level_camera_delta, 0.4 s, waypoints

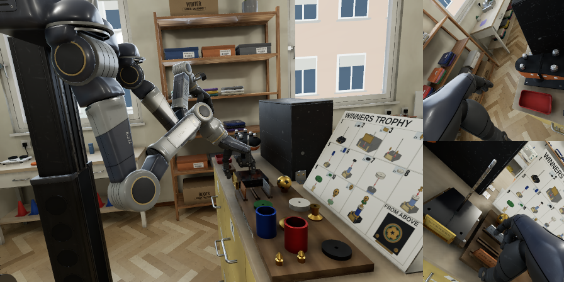R 77 271 755, 6 100 -5, 99 -5 15, 45, tips 15 7 124, 15 90 125, 6 43 75, -10 40 66, -22 40 59. L -42 101 1203, 0 100 0, -64 -1 -77, 96, tips 15 12 123, 21 -106 124, 4 -106 125, -13 -107 122, -28 -104 102. Base. Camera 361, -1 20 98, 100 7 0

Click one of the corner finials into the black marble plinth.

R509490404504495500474t500518500i500481500m500500500r500500500l500500499 L499500499500500500500 B500500500
